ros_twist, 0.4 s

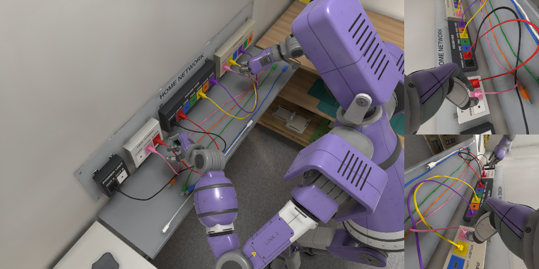R 540 -233 156, 76 -17 -63, 20 98 -2, 8, tips 15 30 125, 15 63 125, 7 43 74, -10 40 66. L 538 255 156, 66 42 -63, -52 86 2, 7, tips 15 -31 124, 15 -64 126, 6 -42 72, -10 -41 66. Base. Camera 99 631 1077, 35 -45 -82, -81 -58 -3

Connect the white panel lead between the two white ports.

right_twist: {linear: {x: -0.049, y: 0.002, z: 0.001}, angular: {x: -0.04, y: -0.05, z: -0.54}}
right_gripper: {position: 0.008}
right_thumb: {thumb_x: 0.000, thumb_y: 0.000, thumb_z: 0.000}
right_index: {index_x: 0.000, index_y: 0.000, index_z: 0.000}
right_middle: {middle_x: 0.000, middle_y: 0.000, middle_z: 0.000}
right_ring: {ring_x: 0.000, ring_y: 0.000, ring_z: 0.000}
left_twist: {linear: {x: -0.047, y: -0.016, z: 0.003}, angular: {x: 0.05, y: -0.06, z: 0.68}}
left_gripper: {position: 0.007}
left_thumb: {thumb_x: 0.000, thumb_y: 0.000, thumb_z: 0.000}
left_index: {index_x: 0.000, index_y: 0.000, index_z: 0.000}
left_middle: {middle_x: 0.000, middle_y: -0.003, middle_z: 0.002}
left_ring: {ring_x: 0.000, ring_y: 0.000, ring_z: 0.000}
cmd_vel: {linear: {x: 0.000, y: 0.000}, angular: {z: 0.000}}
